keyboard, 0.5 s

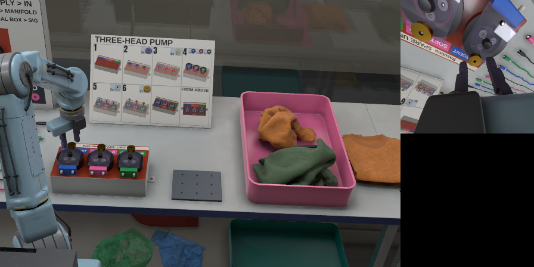R -315 1047 1307, 0 100 0, -72 0 -70, 32. Camera 1177, 3 61 79, 100 -5 0

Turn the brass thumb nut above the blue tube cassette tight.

> a14 w3 q61
